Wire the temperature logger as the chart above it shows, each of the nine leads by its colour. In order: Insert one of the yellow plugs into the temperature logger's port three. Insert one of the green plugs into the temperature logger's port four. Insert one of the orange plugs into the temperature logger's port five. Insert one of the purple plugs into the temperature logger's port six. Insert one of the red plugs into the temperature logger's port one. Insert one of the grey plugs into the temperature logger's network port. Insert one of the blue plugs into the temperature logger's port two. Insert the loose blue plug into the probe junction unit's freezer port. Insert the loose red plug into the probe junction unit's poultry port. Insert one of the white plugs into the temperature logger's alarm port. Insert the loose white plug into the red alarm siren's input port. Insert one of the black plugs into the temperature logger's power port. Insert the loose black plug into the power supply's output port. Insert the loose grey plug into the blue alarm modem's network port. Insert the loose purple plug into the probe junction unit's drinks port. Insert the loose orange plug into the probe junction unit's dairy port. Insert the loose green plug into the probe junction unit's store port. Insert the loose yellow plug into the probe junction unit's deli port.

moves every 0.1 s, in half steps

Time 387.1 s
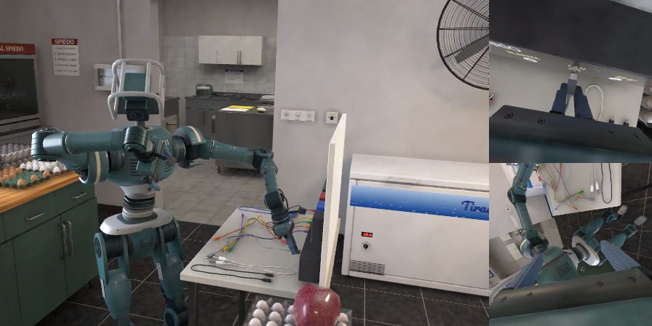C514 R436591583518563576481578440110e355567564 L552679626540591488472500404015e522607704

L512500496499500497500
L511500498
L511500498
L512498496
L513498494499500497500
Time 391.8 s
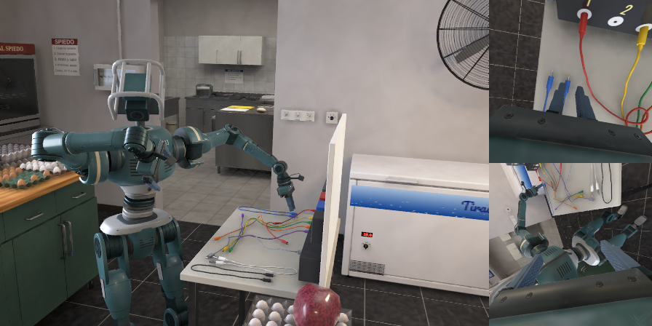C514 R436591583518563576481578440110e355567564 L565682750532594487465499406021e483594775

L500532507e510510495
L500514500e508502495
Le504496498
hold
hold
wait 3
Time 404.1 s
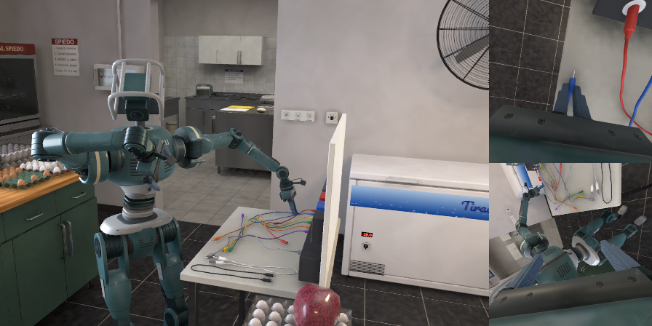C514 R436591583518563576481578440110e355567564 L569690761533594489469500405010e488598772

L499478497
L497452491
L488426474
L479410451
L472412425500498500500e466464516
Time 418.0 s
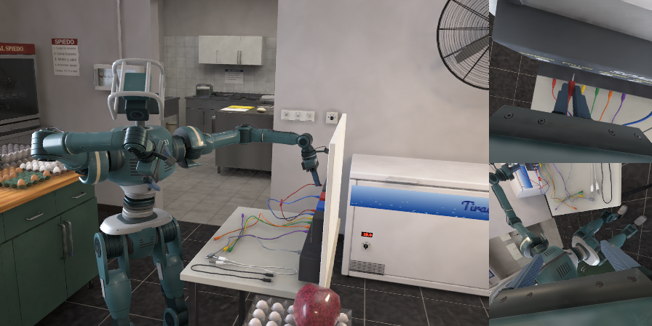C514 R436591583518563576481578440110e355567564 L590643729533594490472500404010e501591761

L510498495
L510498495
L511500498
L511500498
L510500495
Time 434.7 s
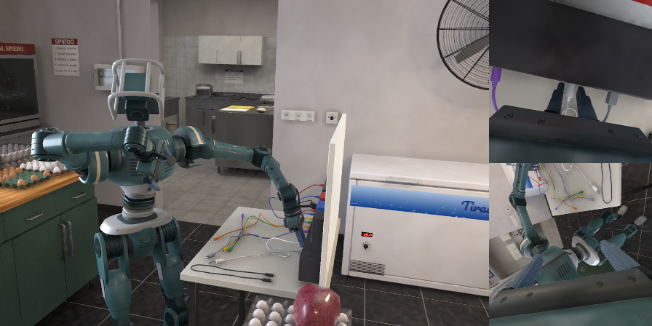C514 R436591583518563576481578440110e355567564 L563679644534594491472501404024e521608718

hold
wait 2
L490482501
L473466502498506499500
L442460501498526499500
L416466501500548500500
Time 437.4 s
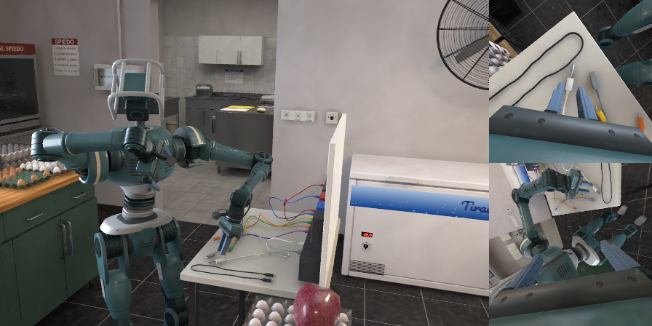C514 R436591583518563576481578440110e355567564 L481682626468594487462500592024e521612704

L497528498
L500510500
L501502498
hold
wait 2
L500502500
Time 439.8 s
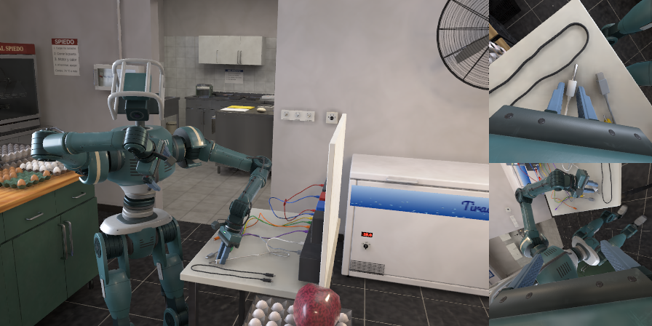C514 R436591583518563576481578440110e355567564 L480690626469594486461500592024e520616702

hold
hold
hold
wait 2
L503476502
L510450506500496500500
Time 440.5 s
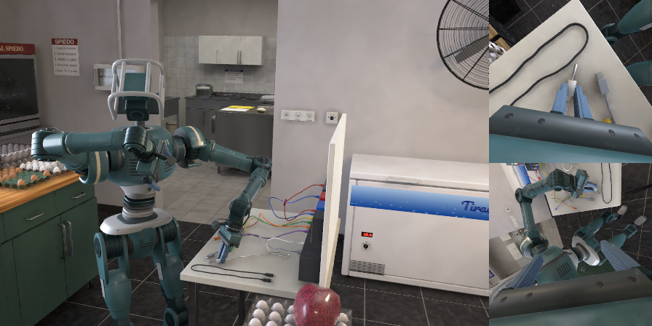C514 R436591583518563576481578440110e355567564 L481689626469594486461500592014e520615703

L526424519500480500500
L546412536500462500500
L562416554500446500500
L571430563502434501500
L570442562502428501500
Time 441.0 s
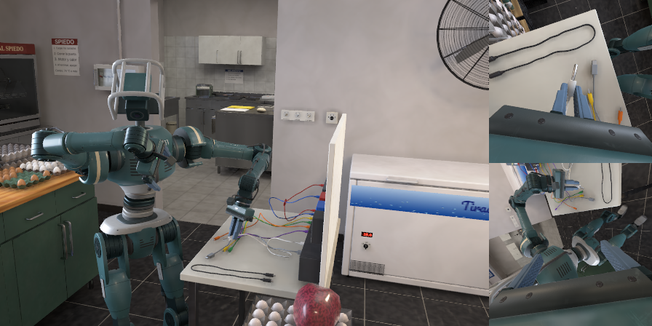C514 R436591583518563576481578440110e355567564 L494668637476594476429500571014e520605724

L565450558500428500500
L556454553501428498500
L551456547501426498500
L549458541500426500500
L549460539500426500500
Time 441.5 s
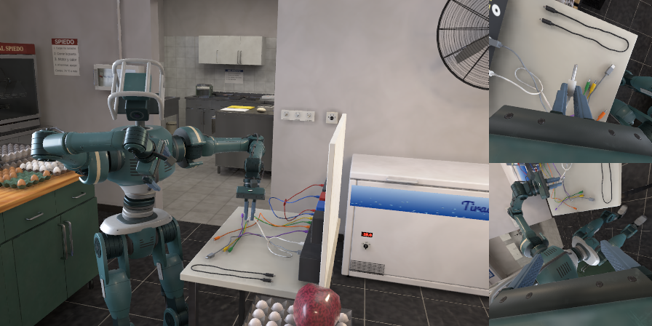C514 R436591583518563576481578440110e355567564 L509655651497594466401500511014e513598745

L548458533500428500500
L547458530503426499500
L549458527503426499500
L555460521500426500500
L565462513500426500500
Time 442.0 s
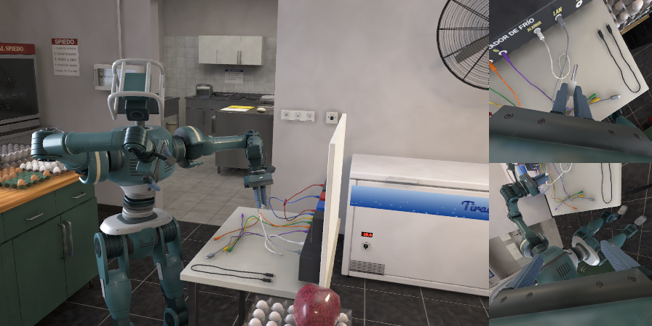C514 R436591583518563576481578440110e355567564 L522644659518594471416500446014e510596750

L579468503501426498500
Re500500500 L592484483501428498500e531500444
L605500466501430498500
L614510457499444497500
L609516456499460497500
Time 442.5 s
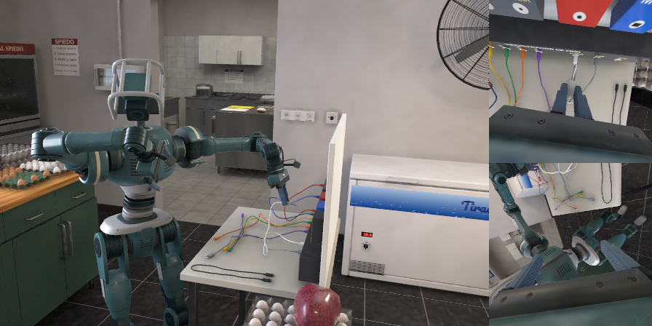C514 R436591583518563576481578440110e355567564 L548641653531594488463500407014e518596734

L588514466498478499500
L562508478500494500500
L533504490
L514502497
hold
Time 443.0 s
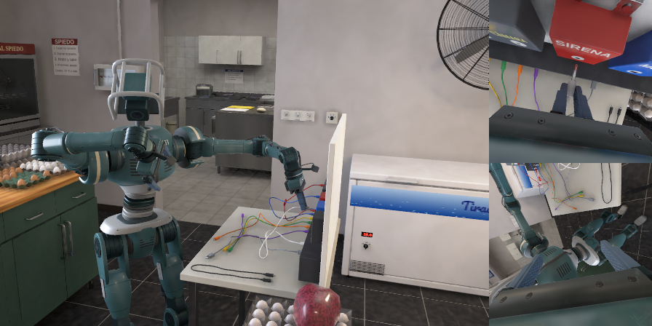C514 R436591583518563576481578440110e355567564 L562643648532594491473500404014e521598725

hold
hold
L503500499
L507500497
L509500497
L511500498
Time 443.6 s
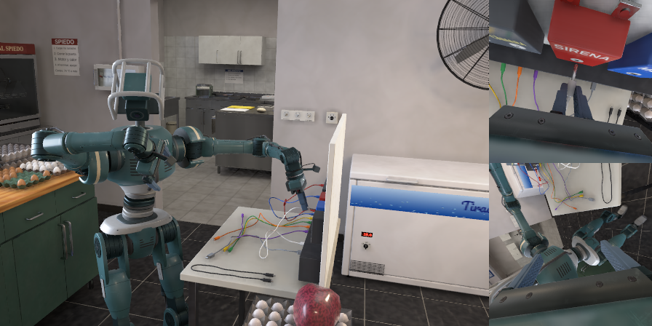C514 R436591583518563576481578440110e355567564 L563643648532594491472500404014e521598724

L511500498498502499500
L512500496
L512500496
L512500496
L509500497501500498500
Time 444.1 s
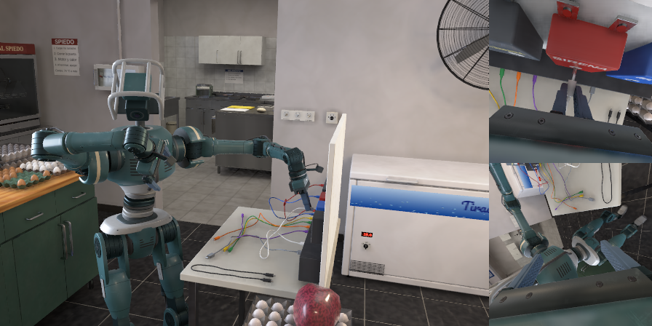C514 R436591583518563576481578440110e355567564 L566643647533594490472500404014e521598723

L509500497
L512500496
L515500495
L518500495
L516500494
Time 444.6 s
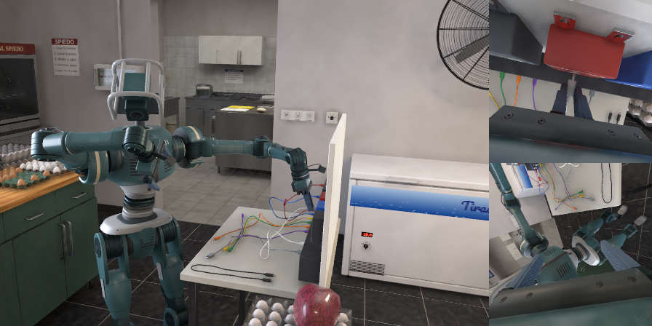C514 R435591583518563576481578440110e355567564 L569643646533594491472500404014e522598721

L515500495
L520500494
L523500494496500495500
L527500491495500492500
L529500492
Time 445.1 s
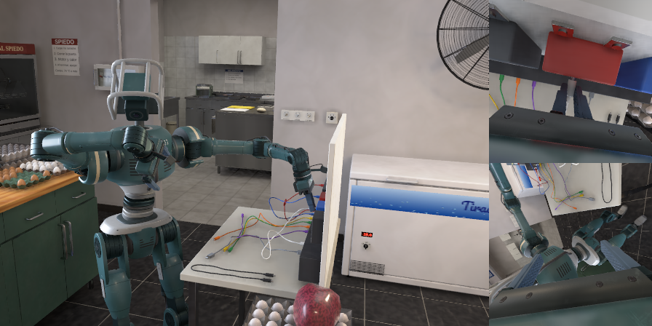C514 R435591584518563576481578440110e355567564 L571643646533594490472500404014e522598719

L526498493498500492500
L524498492
L527498491497500491500
L526498493495500492500
L520498494e502492501
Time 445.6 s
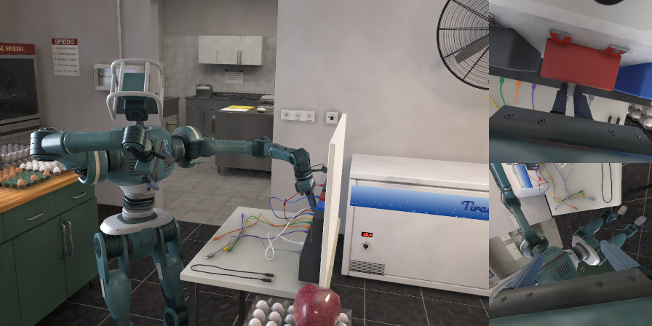C514 R435591584518563576481578440110e355567564 L572643645533594491472501404014e522598718

L515498495496500495500
L509500497497500498500
L506500499498500499500
L504500498
hold
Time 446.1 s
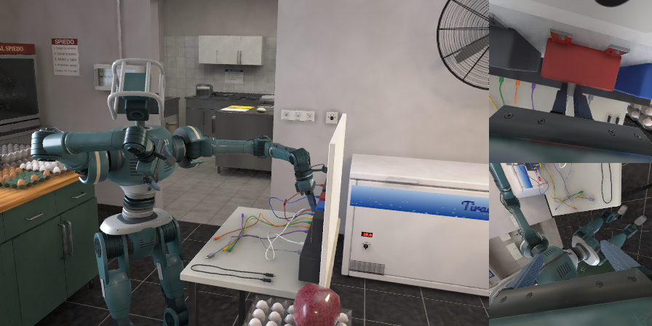C514 R436591583518563576481578440110e355567564 L572643645533594491472500404014e522597719

hold
L500500500500500500500
hold
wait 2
L500500500500500500511
hold
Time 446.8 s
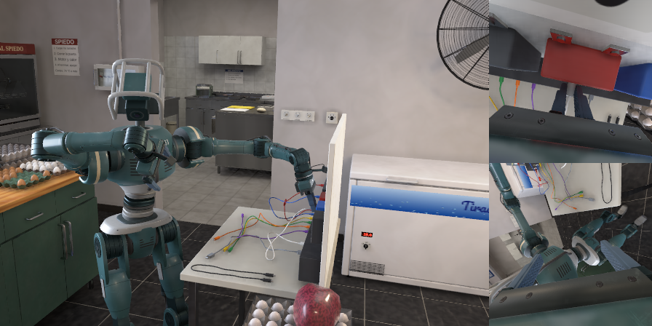C514 R436591583518563576481578440110e355567564 L572643645533594491472500404020e522597719

hold
hold
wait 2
L485486505
L466472509
L432468521
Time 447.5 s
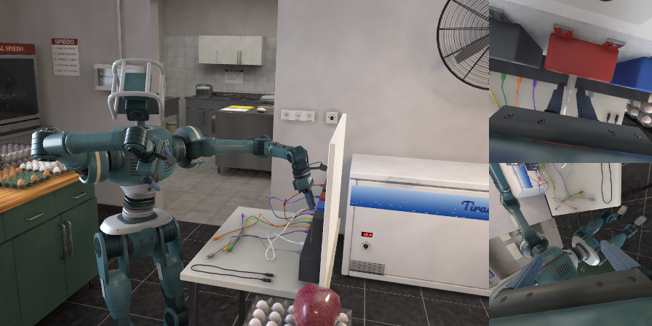C514 R436591583518563576481578440110e355567564 L570641646533594491472500404025e522597721

L402476527500502500496
L384492521
L381512504
L394536472
L412556441e514510445
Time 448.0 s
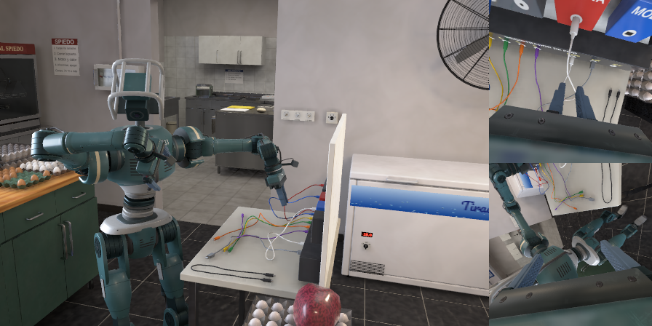C514 R436591584518563576481578440110e355567564 L543639650534594490471500404021e520597729

L432568418
L449570405
L464572401
L475572398
L485574398498500499500
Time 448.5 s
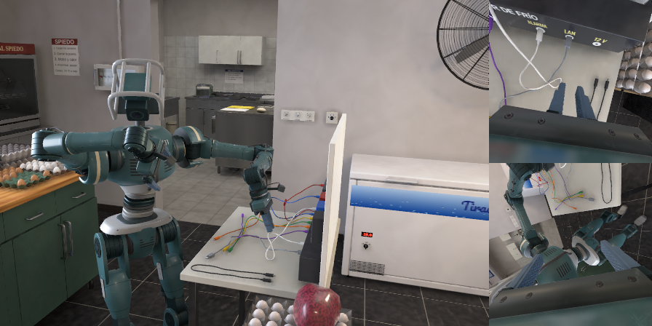C514 R436591583518563576481578440110e355567564 L528657626533594491471500404021e522604703

L493576396
L499584409e476536411
L502588427e473538428
L502574456e479532455
L502556482
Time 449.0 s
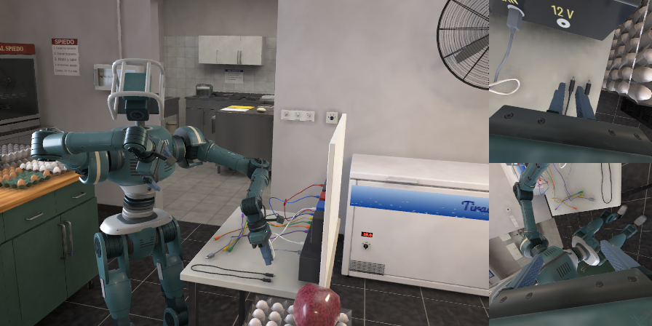C514 R436591583518563576481578440110e355567564 L526680603533594491472500404021e516614682

L503532495
L501512498
hold
L500500500
hold
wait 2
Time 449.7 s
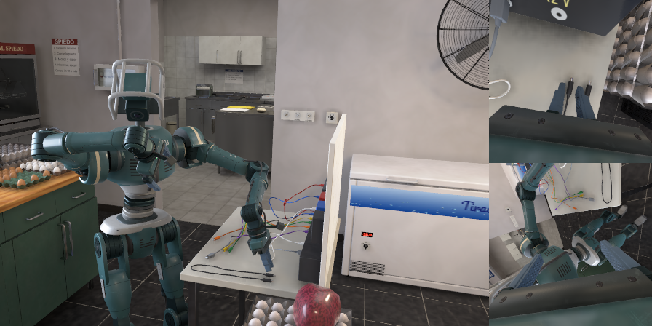C514 R436591583518563576481578440110e355567564 L526684602533594490472500404021e515616681

L500504500
L499508502
L497510501
L496510500
L496512500500498500500
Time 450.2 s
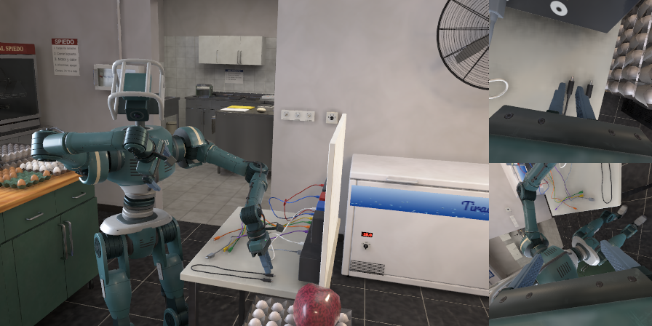C514 R436591583518563576481578440110e355567564 L526686602533594490472500404021e515617681

L498512499
L500512500
L500512500
L500512500
L500510500
